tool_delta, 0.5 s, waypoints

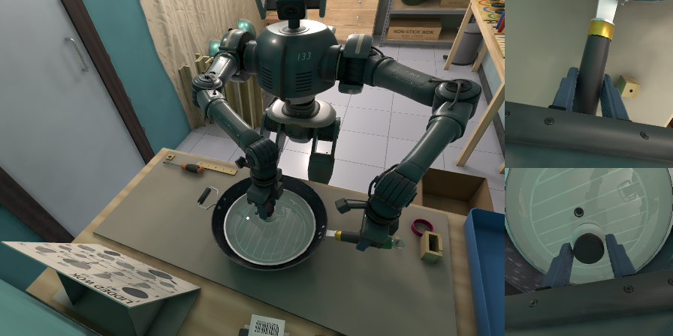R -19 619 469, 0 100 0, 50 0 86, 44. L 218 639 366, -11 99 6, 39 -1 92, 30. Base. Camera 748, -7 69 72, 100 10 0

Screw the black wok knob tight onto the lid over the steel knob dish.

R500500500500500376500 L500500500500500500495
